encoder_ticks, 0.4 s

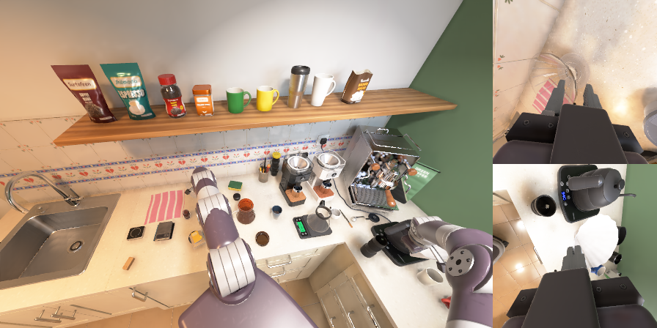R joints -7 51 10 71 -38 30 -21, 654 -184 278, 41 -26 -87, 75 -45 49, 3. L joints 72 86 4 46 -24 19 -52, 231 796 90, 1 46 -89, -2 -89 -46, 38. Torso joints 961. Base. Head 48 42. Camera -1 66 944, 50 55 -67, 74 -67 0
1969,2633,2159,2856,1614,2391,1809,3,2864,3026,2094,2572,1781,2268,1451,38,961,0,0,2048,2594,2526

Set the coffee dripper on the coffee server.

1969,2633,2159,2856,1614,2391,1809,0,2864,3025,2094,2572,1781,2268,1450,0,961,0,0,2048,2593,2526
